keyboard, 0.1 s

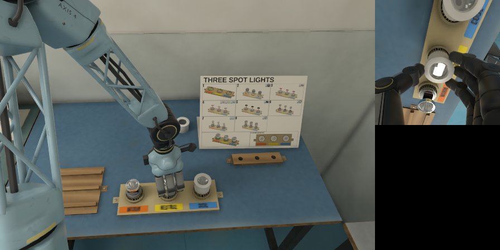R -53 783 487, 2 100 -1, 30 -2 -95, 54, tips 0 -36 176, 30 29 178, 0 41 178, -30 29 177. Base. Camera 873, 2 72 69, 100 -2 0

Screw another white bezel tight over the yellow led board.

> e11 x15
